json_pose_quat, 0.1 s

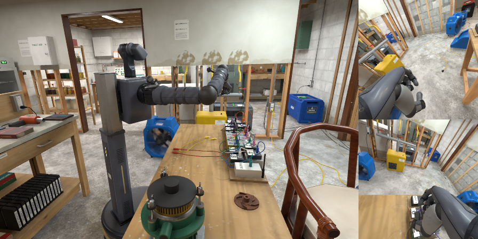R 540 -328 272, -5 27 -96, 98 18 0, 7, tips 17 31 106, 18 63 108, 7 43 74, -10 40 66, -22 39 60. L 540 333 171, -5 -27 -96, -99 17 0, 8, tips 18 -30 106, 18 -63 108, 6 -44 75, -10 -40 66, -21 -39 60. Base. Camera -537 -1176 532, 61 73 -30, 76 -65 -3
{"right": {"position": [0.540, -0.328, 0.272], "rotation": [0.105, -0.634, -0.761, -0.089], "gripper": 0.007, "thumb": [0.017, 0.031, 0.106], "index": [0.018, 0.063, 0.108], "middle": [0.007, 0.043, 0.074], "ring": [-0.010, 0.040, 0.066], "little": [-0.022, 0.039, 0.060]}, "left": {"position": [0.540, 0.333, 0.171], "rotation": [0.107, 0.638, -0.757, 0.088], "gripper": 0.008, "thumb": [0.018, -0.030, 0.106], "index": [0.018, -0.063, 0.108], "middle": [0.006, -0.044, 0.075], "ring": [-0.010, -0.040, 0.066], "little": [-0.021, -0.039, 0.060]}, "base": [0.000, 0.000, 0.000]}

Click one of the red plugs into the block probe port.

{"right": {"position": [0.540, -0.330, 0.272], "rotation": [0.105, -0.634, -0.761, -0.090], "gripper": 0.008, "thumb": [0.018, 0.031, 0.106], "ring": [-0.010, 0.040, 0.065], "little": [-0.021, 0.039, 0.060]}, "left": {"position": [0.540, 0.331, 0.172], "rotation": [0.107, 0.638, -0.758, 0.088], "index": [0.018, -0.064, 0.108], "middle": [0.006, -0.044, 0.076]}, "base": [0.000, 0.000, -0.062]}
